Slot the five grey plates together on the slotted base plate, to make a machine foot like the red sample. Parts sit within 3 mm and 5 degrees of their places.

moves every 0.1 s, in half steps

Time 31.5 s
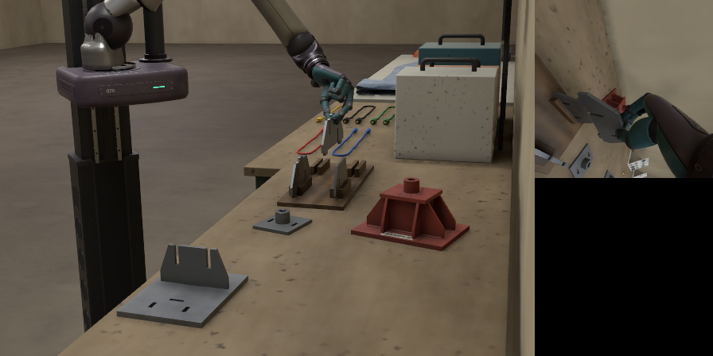C514 R535579694478571433595500469001t515537624i524553626m506553626r490542556l478542551e468469719

R438492377
R439492379
R438492377
R440492378
R440492376
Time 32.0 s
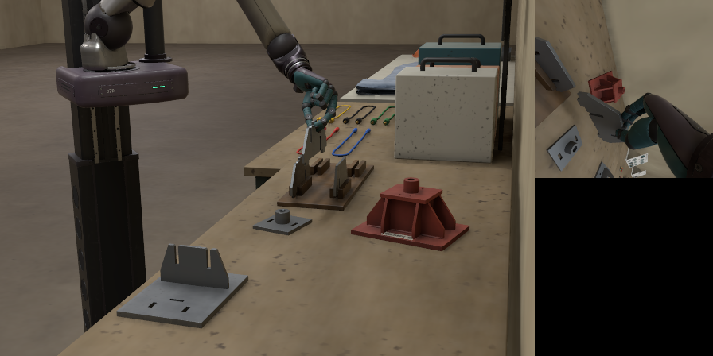C514 R522578667478570432595500469001t515537624i524553626m506553626r490543556l478542551e461463708

R440494378
R439494379
R439496379
R438496377
R440496376
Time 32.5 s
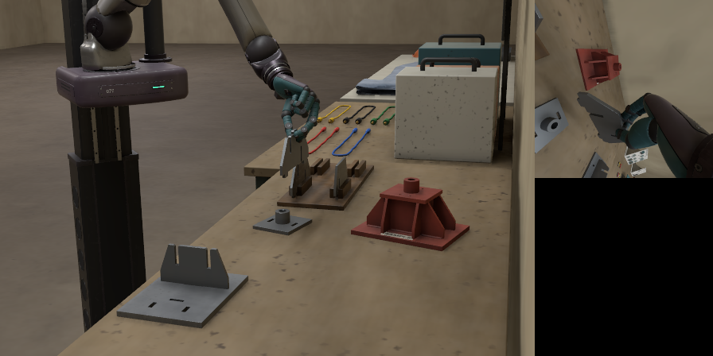C514 R510578640478570433595500469001t515537624i524553626m506553626r490543556l478542551e454462697

R440496376
R440498378
R439500379500500500500
R439500379
R439500379
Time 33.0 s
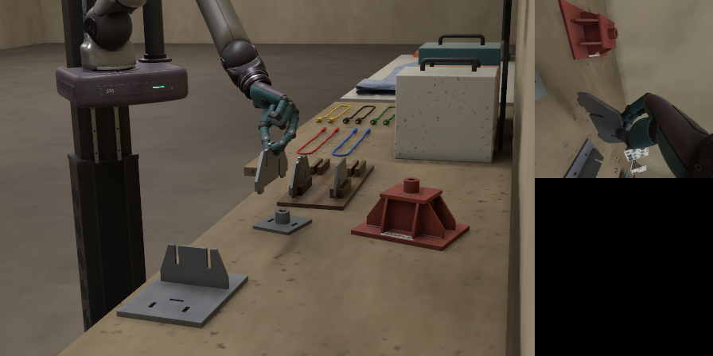C514 R497578613477570433595501469001t515537624i524553626m506553626r490543556l478542551e447464683

R439500379
R439502379e443528421
R440502376500500500500t499519493
R440502378
R440502378
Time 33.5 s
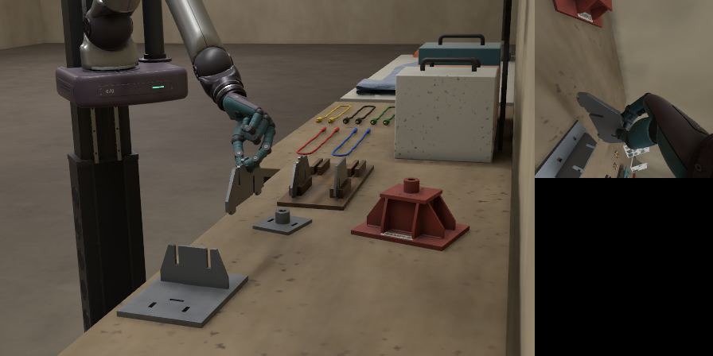C514 R485580586477571433595501469001t515537624i524553626m506553626r490543556l478542551e436469667

R440500378
R439502379
R439502379
R441506382500498500500
R445512391
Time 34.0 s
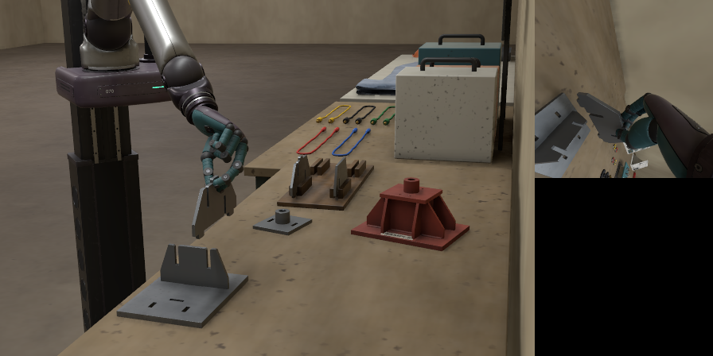C514 R473581559477571433595502469001t515537624i524553626m506553626r490543556l478542551e423480653

R458526420
R476536454
R492536484
R499526498497500499500
R499514503
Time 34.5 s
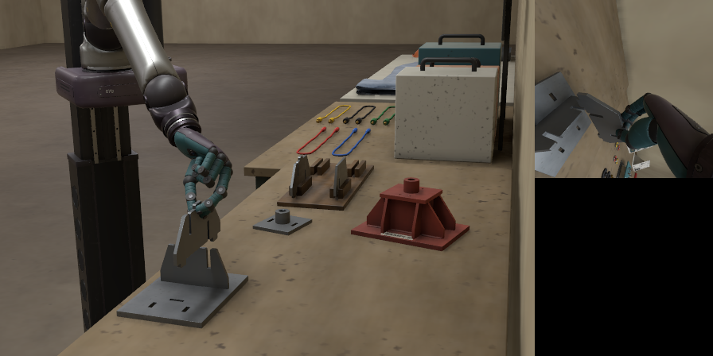C514 R467589548477571433595502469001t515537624i524553626m506553626r490543556l478542551e417491646

hold
hold
hold
hold
hold
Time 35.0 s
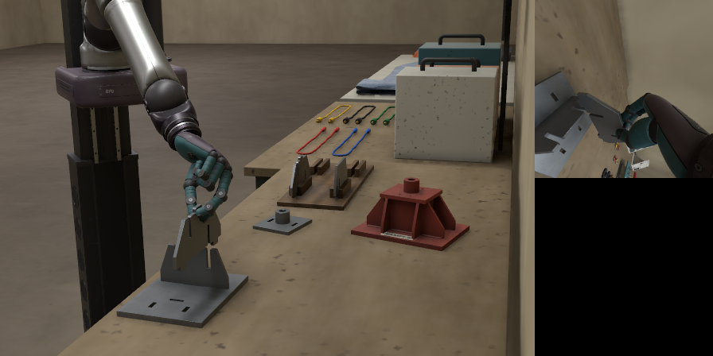C514 R467590548477570432595501469001t515537624i524553626m506553626r490543556l478542551e417492645

R500496504
R501496506
hold
hold
hold
hold
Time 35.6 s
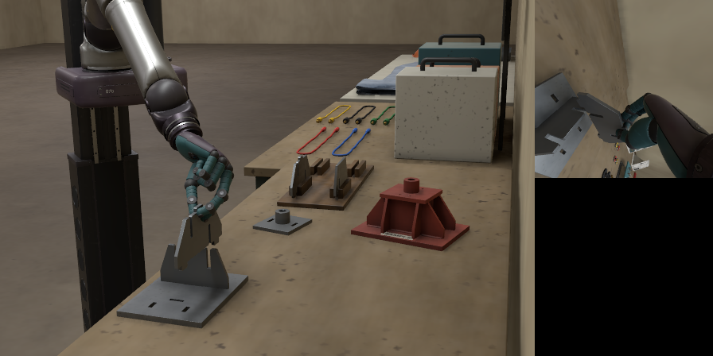C514 R468590548477570432595501469001t515537624i524553626m506553626r490543556l478542551e417492646

R497500504499498498500
R497504504
R497508504501498497500
R499508503
R499508503
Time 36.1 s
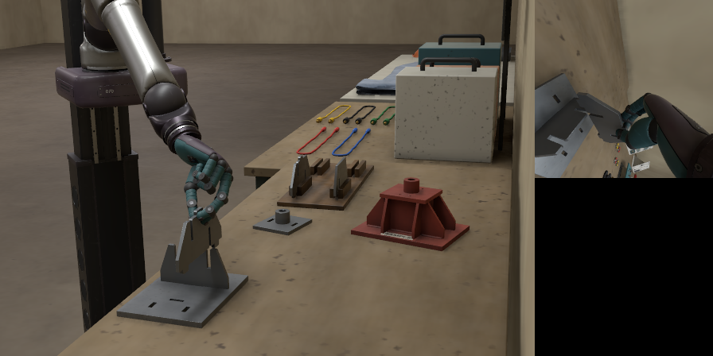C514 R467591548479571432596500470001t515537624i524553626m506553626r490543556l478542551e415493644

R499510503
R499510503
R499510503
R498508501
R498508501
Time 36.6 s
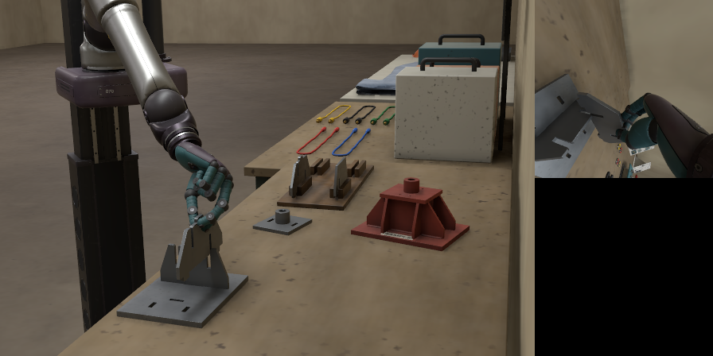C514 R468594548479571432596500470001t515537624i524553626m506553626r490543556l478542551e415496644

R499508503
R499510503
R499510503
R499510503
R497508504
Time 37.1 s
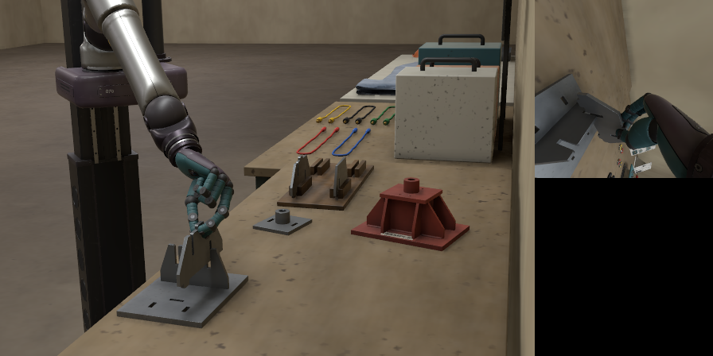C514 R468597548479571432596500470001t515537624i524553626m506553626r490543556l478542551e415498643

R497508504
R497508504
R499510503
R499510503
R499508503
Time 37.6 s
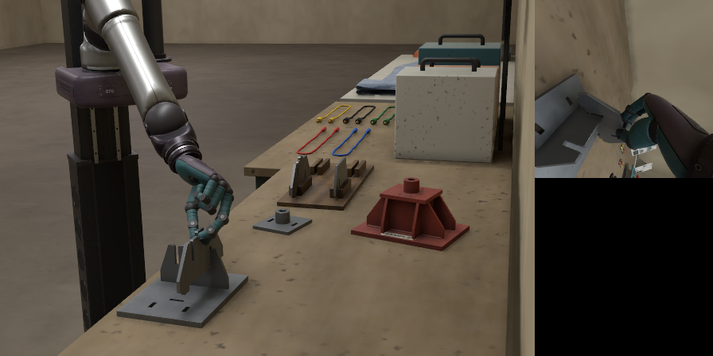C514 R468600548479571432596500470001t515537624i524553626m506553626r490543556l478542551e415500642

R499508503
R499508503
R499510503
R499510503
R499510503
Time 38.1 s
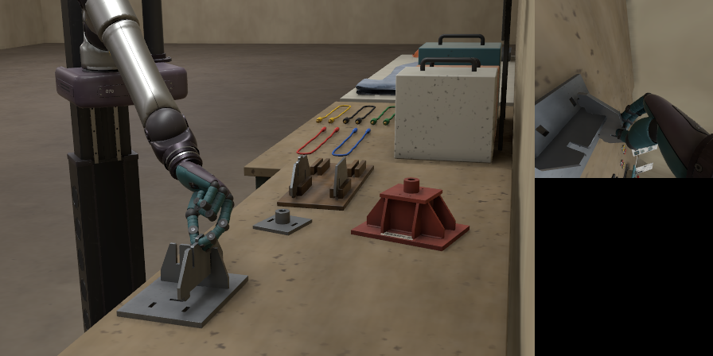C514 R468603548479571432596500470001t515537624i524553626m506553626r490543556l478542551e415502642

R498508501
R499508503
R499508503
R499504503
hold
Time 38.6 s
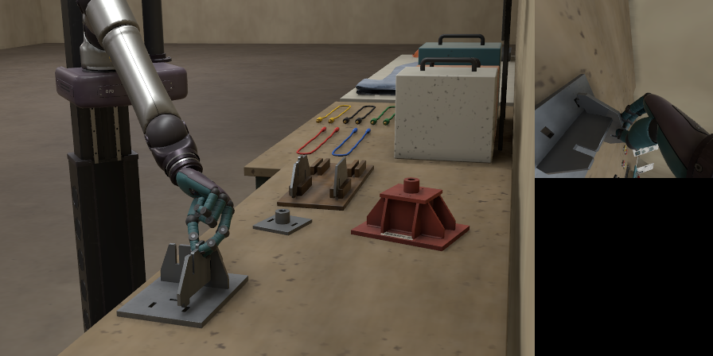C514 R468606548479571432596500470001t515537624i524553626m506553626r490543556l478542551e415505641

hold
hold
hold
R498498501
R498500501499500498500
R497502499501498497500
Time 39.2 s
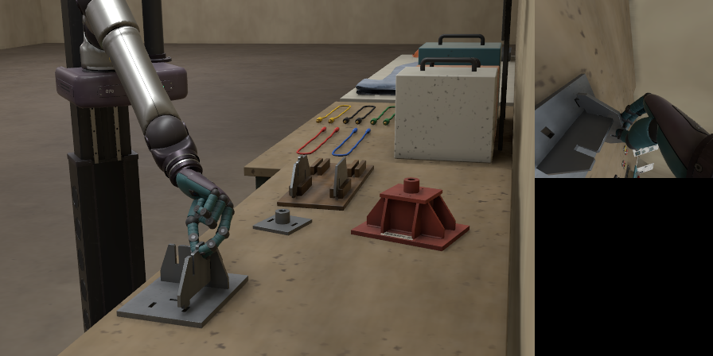C514 R468606548479571432596500470001t515537624i524553626m506553626r490543556l478542551e414505641

R498502501
R498504501
R499506503
R499508503e495516496
R499508503
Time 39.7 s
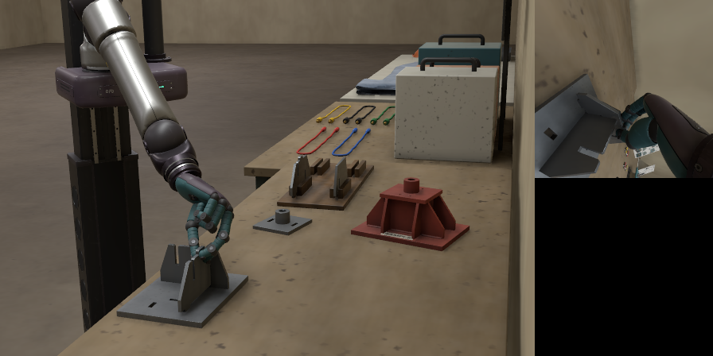C514 R468608548480571433596499471001t515537624i524553626m506553626r490543556l478542551e413508640

R496506502
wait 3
R499500503t499510497i499495498m500495498
R499498503t501500500i501500500m500499500
Rt500498500i500502500m500502500
Rt500496500i500504500m500504500
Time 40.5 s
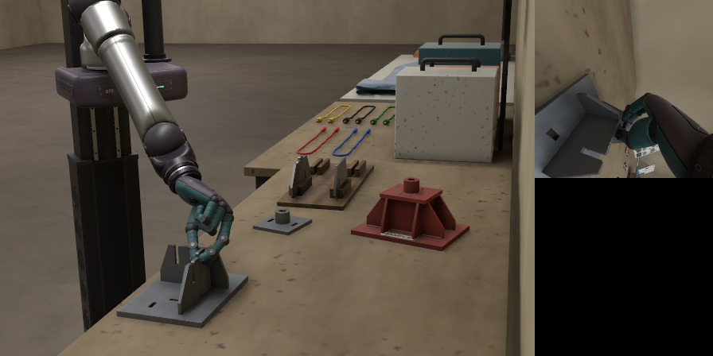C514 R467609548480571432596499471004t515535625i525555626m506554626r490543556l478542551e412509640

Rt500491500i499511500m500512499r500499502l500499501
Rt500492499r500500504l501497503
Rt500496500i500506500m500507500r500499504l501498505
Rt500501500m500501500r500497504
R499494503t500496500i500505499m500505500r500498504l500500502
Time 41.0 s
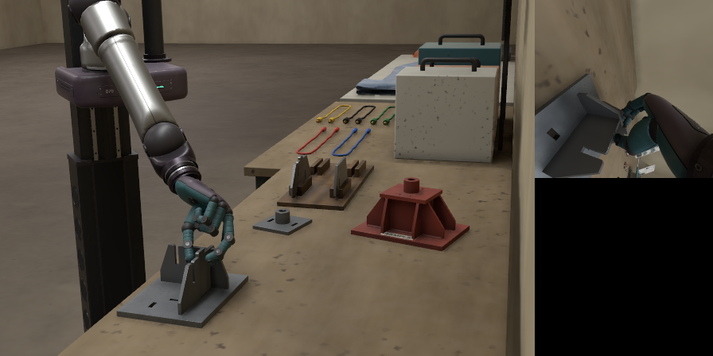C514 R467609548480571432596499471022t515528625i524565626m506565626r490541561l479539555e412509640

R502468508t500489500i500512500m500511500r500499505l500500502
R506442520502500499500i500511500
R516436552508502498500l500500502
R526450588514502497500l500500502
R535466615518502495500
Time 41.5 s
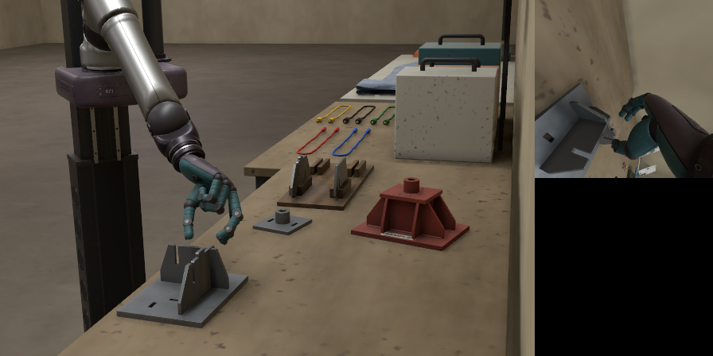C514 R470600555481574435596499471044t515518625i524576626m506576626r490540566l478539558e414497643

R538476625520500494500
R537480627520500494500l501500501
R537482627520500494500
R537482627520502494500
R540484628520502494500e528446540
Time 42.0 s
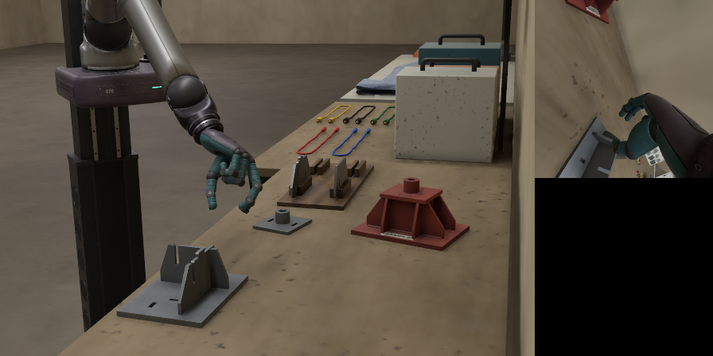C514 R479596583484583446596499471044t515517625i524576626m506576626r490540566l479539559e420481652

R540484628518500495500e529452542
R540486628516500496500e531454542
R540486628514500497500e538456548
R538488629512500498500e541460548
R538488629511500499500
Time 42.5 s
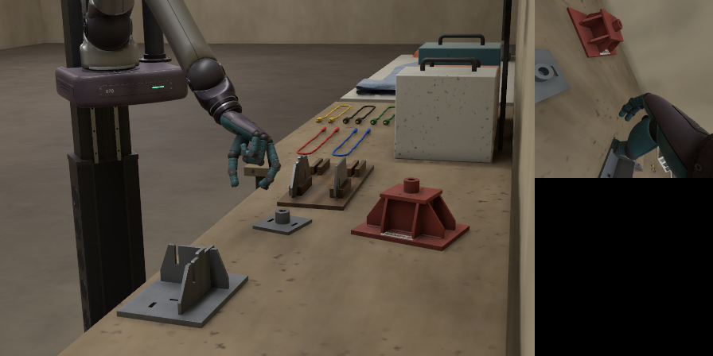C514 R488593611487589456595499470044t515517625i524576626m506576626r490540566l479539560e427471661

R538490629508500498500
R540490628506502499500
R539492631506500499500
R539492631e552478561
R537494632502500499500e552484561
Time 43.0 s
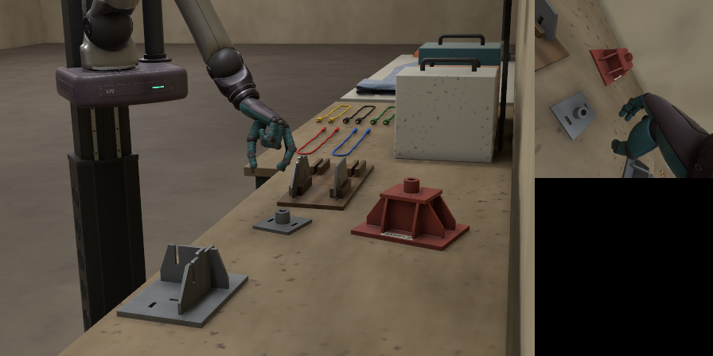C514 R497592639488591461595500470044t515517625i524576626m506576626r490540566l479539560e438464674

R539496631498502501500e556488563
R539496631e560492568
R539498631495500503500e559496570
R539498631493500504500e560500572
R538500633492500502500
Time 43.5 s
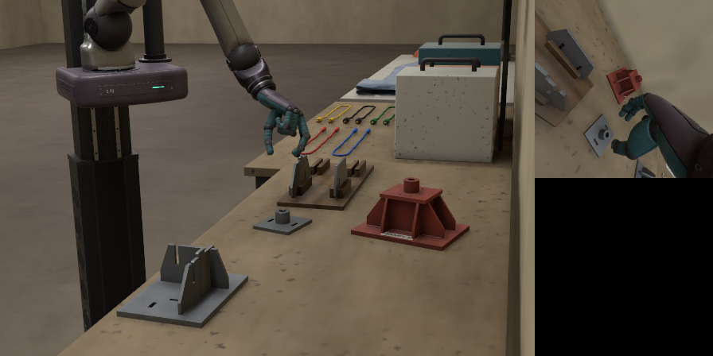C514 R506591667487590459595500469044t515517625i524576626m506576626r490540566l479539560e450463688

R538500633490500503500
R538500633490500503500
R540500633490500503500
R539500631490500503500
R535502624490500503500
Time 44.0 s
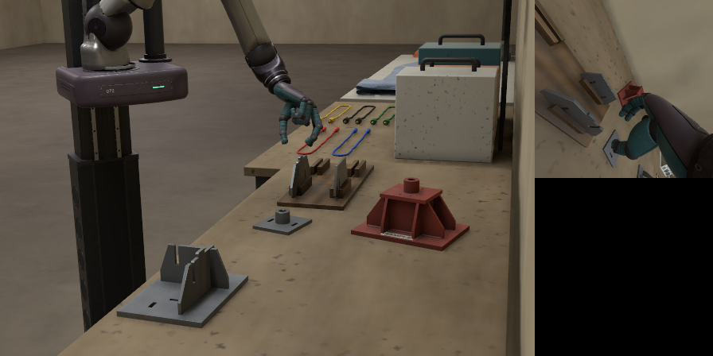C514 R515591695485587452595500469044t515517625i524576626m506576626r490540566l479539560e462466704

R527512599491500505500
R517522568493502504500
R509520534
R503510514
hold
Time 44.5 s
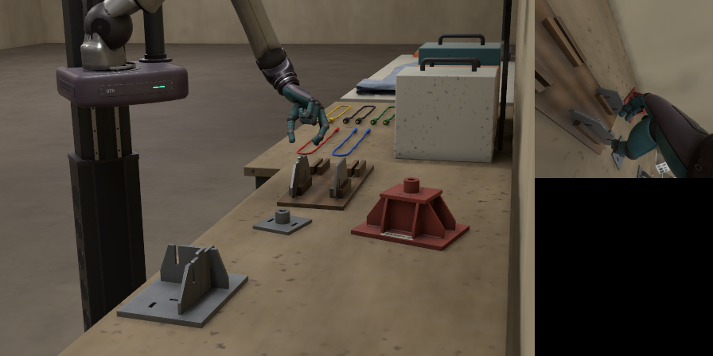C514 R520594709482584448595500468044t515517625i524576626m506576626r490540566l479539560e470472713

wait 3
R497500499
hold
hold
R494518488t500506500i500494500m500494500
R490538476
R488548468i500494500m500494500
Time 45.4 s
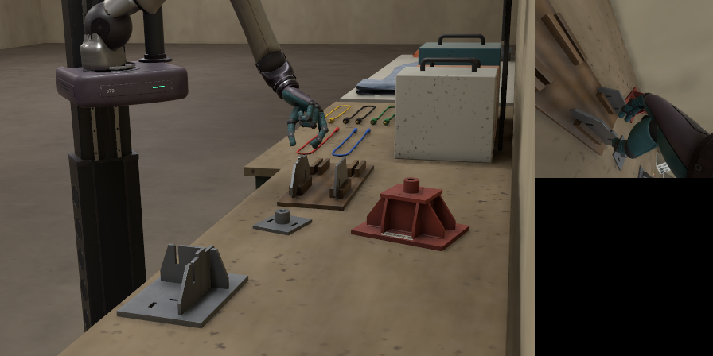C514 R519597708482584449595500468036t515521625i524572626m506572626r490540566l479539560e471474712

R489546470t500505500i500494500m500494500
R489538474t500505500i500494500m500494500
R490532481t500505500i500494500m500494500
R493520486t500505500i500494500m500494500
R495510494t500505500i500494500m500494500
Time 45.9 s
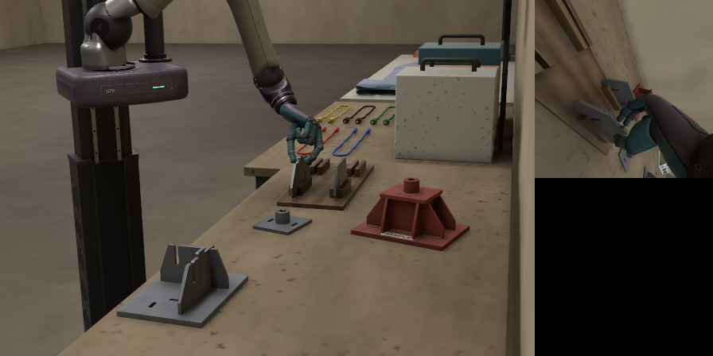C514 R517606702482584449595500468020t515528625i524563626m506563626r490540566l479539560e474480710

Rt500505500i500494500m500494500
Rt500506500i500494500m500494500
Rt500506500i500493500m500494500
Rt500506500i500493500m500494500
Rt500506499m500495499
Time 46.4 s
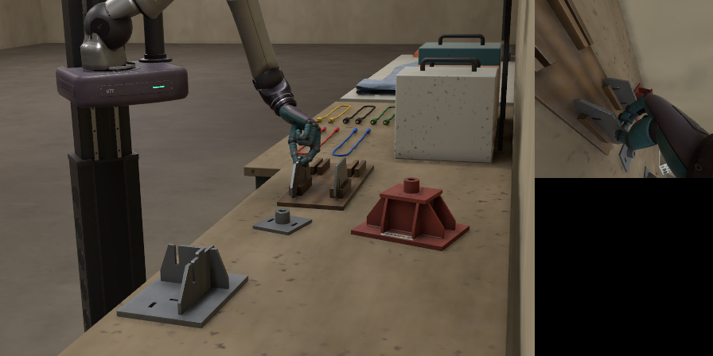C514 R517606702483584449595500468004t515535625i524554626m506554626r490540566l479539560e474480710

Rt500505498i499497498m500497498
Rt501512496i498494497m499495497r500500498l500500498
Rt502519493i497492496m499492495r500500497
Rt502519493i497491496l501500497
Rt502519493i497490496m499491495r500500497
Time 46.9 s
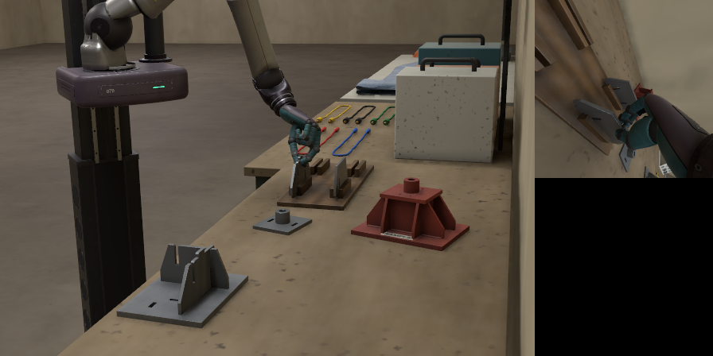C514 R517606702483584449595500468001t515537624i523553626m506553625r490540563l479539557e474480710

Rr500500497l501500497
hold
Rr500500497l500500498
Rl500500498
Rr500501497l500500498
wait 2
Rr499501499l500501499
R498494501
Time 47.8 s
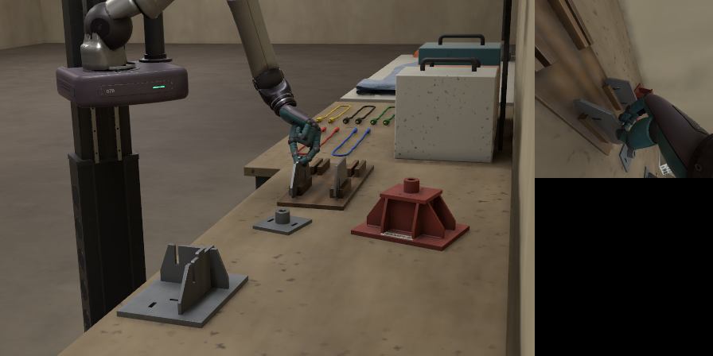C514 R517606702483584449595500469001t515537624i523553626m506553625r490541557l479539552e474480710

hold
Rt502518493r500501499l500501499
R496496502
hold
hold
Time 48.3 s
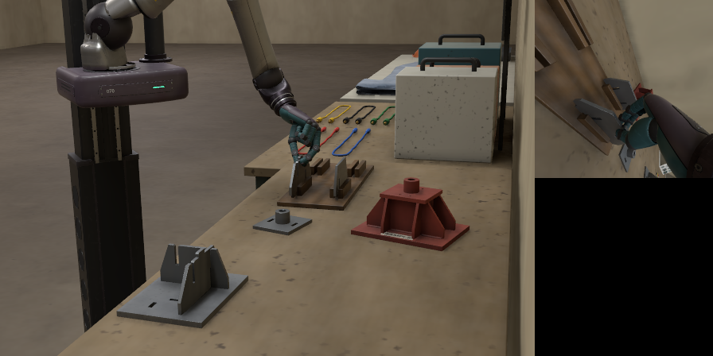C514 R517606702483584449595500468001t515537624i523553626m506553625r490542556l478541551e474480709

R498484501
R498468501
R498452501
R496442502
R496442502
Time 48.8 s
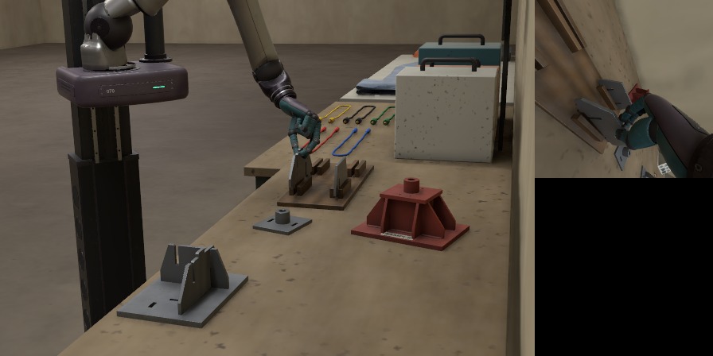C514 R517600702483584449595500468001t515537624i523553626m506553625r490542556l478541551e471475709

R496446502
R498464501t500518493m500491496r500501499l500501500
hold
R498492501
hold
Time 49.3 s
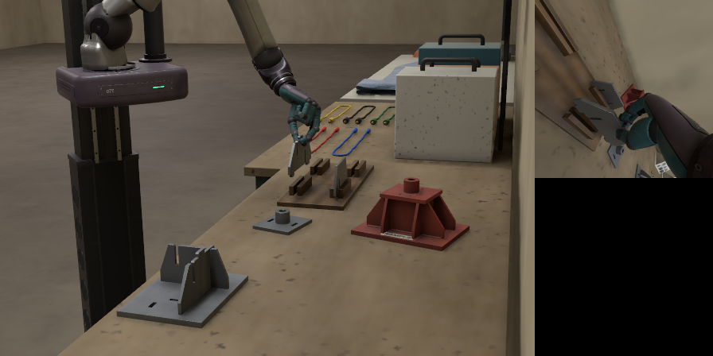C514 R517593702483584449595500468001t515537624i523553626m506553626r490543556l478542551e467470709

hold
R489482483
R480470461
R465466428
R454472404
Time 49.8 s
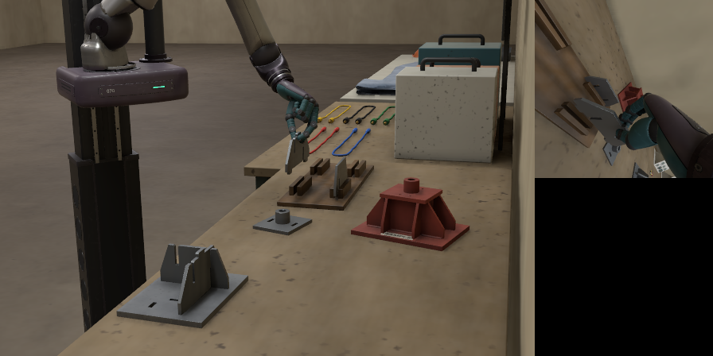C514 R515590696483584449595500468001t515537624i523553626m506553626r490543556l478542551e463466707

R449478389
R448482383
R446482384
R445482382499500498500
R445482382
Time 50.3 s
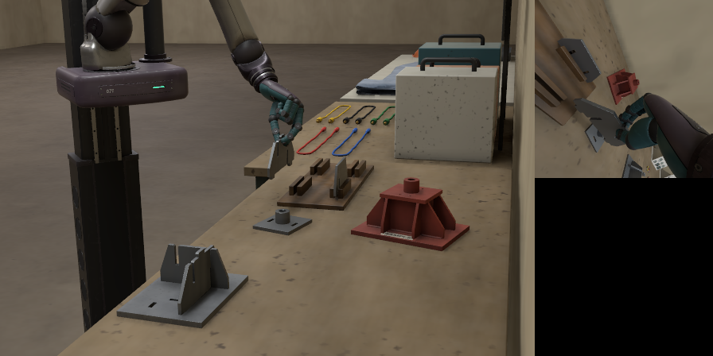C514 R504587671483584449595500469001t515537624i523553626m506553626r490543556l478542551e452460697

R446484384
R446484384
R446484384e443494444
R445486382e440498441
R445486382e441500443
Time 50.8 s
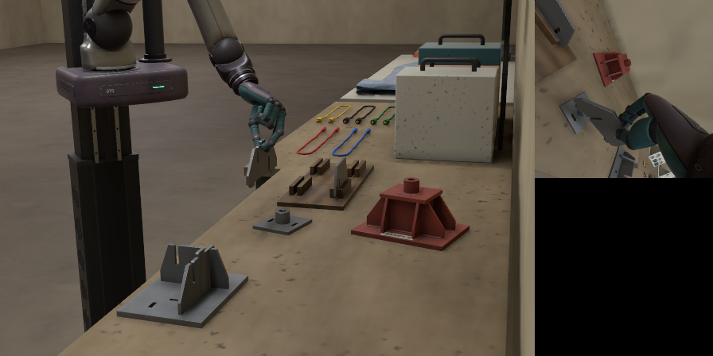C514 R493584645483584448595500469001t515537624i523553626m506553626r490543556l478542551e441458685

R447486381e443504447
R445488382e444506448
R445490382501500497500e441512447
R445490382e438516447
R445490382
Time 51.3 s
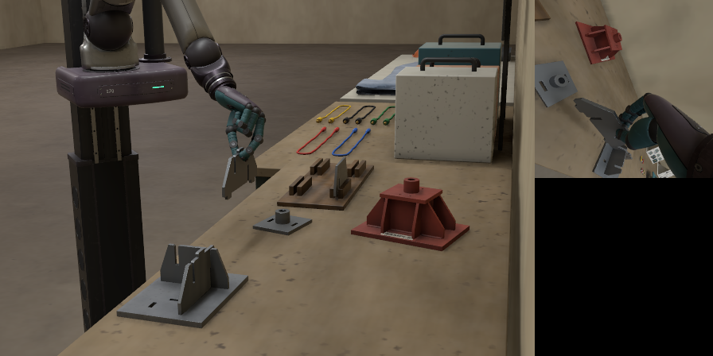C514 R482583619484584449595499469001t515537624i523553626m506553626r490543556l478542551e428459674

R445490382
R446492384
R445492382
R448494383
R445494382
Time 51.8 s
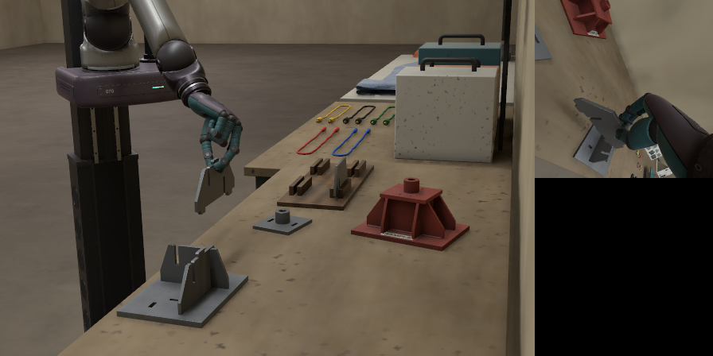C514 R471582593484584449595499469001t515537624i523553626m506553626r490543556l478542551e414465662

R448494383t500517494i499491497m499490495
R445496382
R446496384
R446498384
R450502388
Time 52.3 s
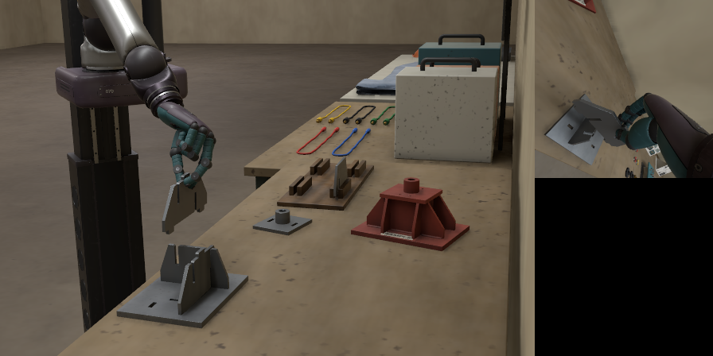C514 R459582567484585449595499469001t515537624i525553626m506553626r490543556l478542551e401477652

R454510400499500498500
R468524431
R481534463
R494532489
R498524501
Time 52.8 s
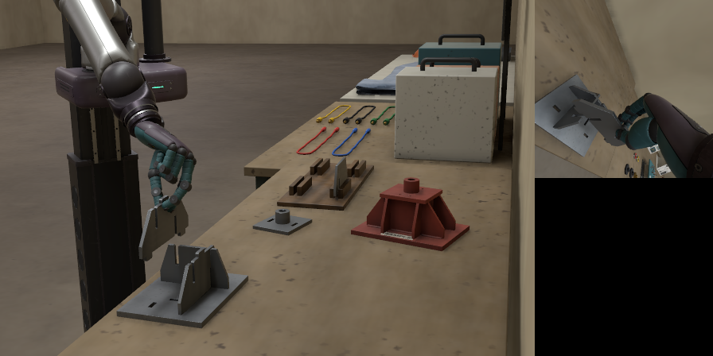C514 R453588553484585449595499469001t515537624i525553626m506553626r490543556l478542551e395490645

R499510503
R499504503
hold
hold
hold
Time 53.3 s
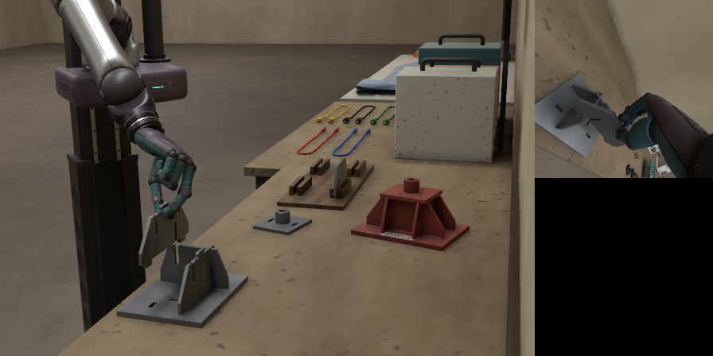C514 R453590553484585449595498469001t515537624i525553626m506553626r490543556l478542551e394492644

hold
hold
R500496504
hold
hold
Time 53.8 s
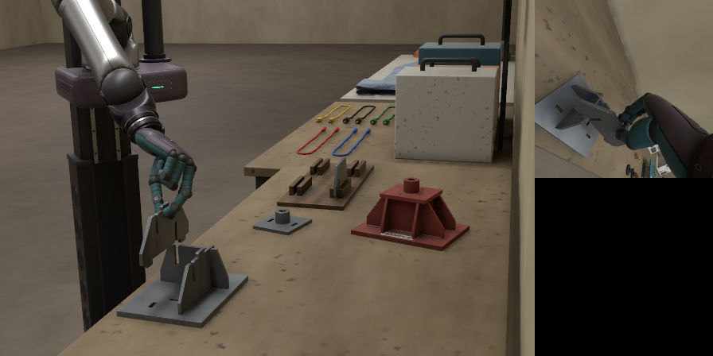C514 R453590553484585449595498469001t515537624i525553626m506553626r490543556l478542551e395492644

R500496504
hold
hold
hold
R499498503499500498500
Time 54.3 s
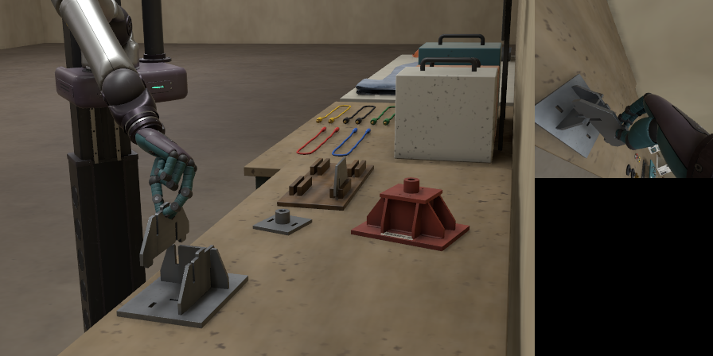C514 R453590553484585449595498469001t515537624i525553626m506553626r490543556l478542551e395492644

R499502503497500495500
R499506503497500495500t501518493i497491496m499490494
R499508503
R501508502
R499510503499500498500
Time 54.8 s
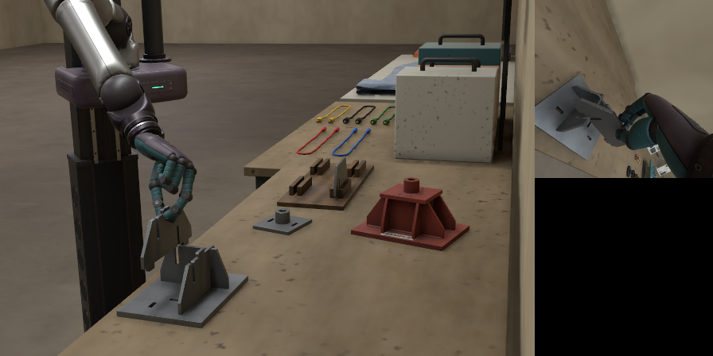C514 R453592553487584448595496469001t515537624i524553626m506552626r490543556l478542551e392494643

R499508503
R499508503
R499508503
R499508503
R499508503
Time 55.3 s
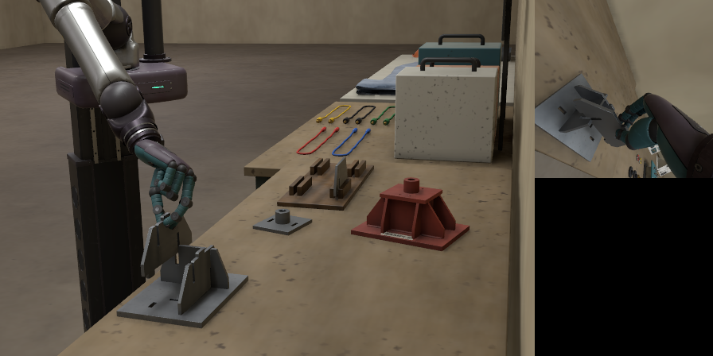C514 R453595553487584448595495469001t515537624i524553626m506552625r490543556l478542551e391497643

R499508503
R501510502
R501510502
R502508504
R500508504
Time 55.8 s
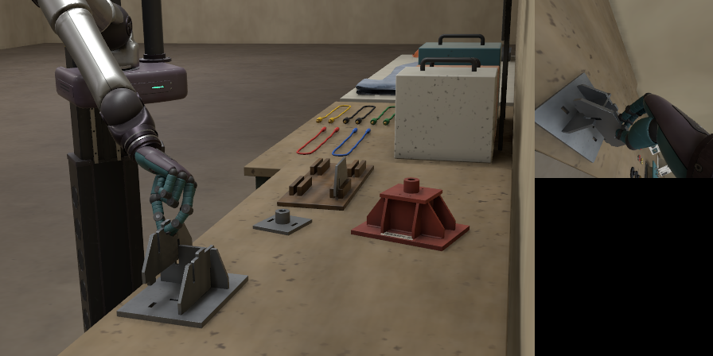C514 R453598553487584448595495469001t515537624i524553626m506552626r490543556l478542551e391499642

R499508503
R499510503
R499508503
R499508503
R499508503
